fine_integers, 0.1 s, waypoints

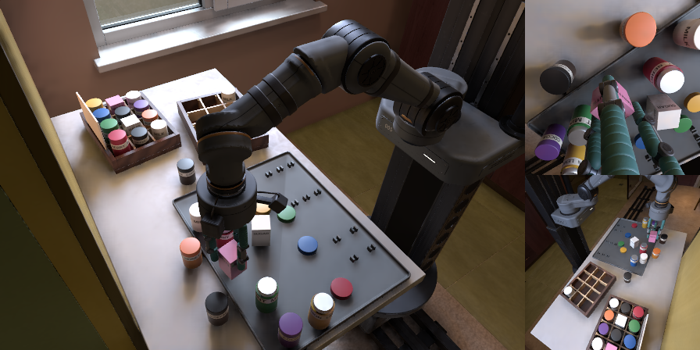R 658 58 98, 0 0 -100, 14 -99 0, 50. Camera 853 464 779, -38 -58 -72, -84 53 2
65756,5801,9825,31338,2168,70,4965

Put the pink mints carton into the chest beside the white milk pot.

65095,4266,13550,31375,2150,118,4632
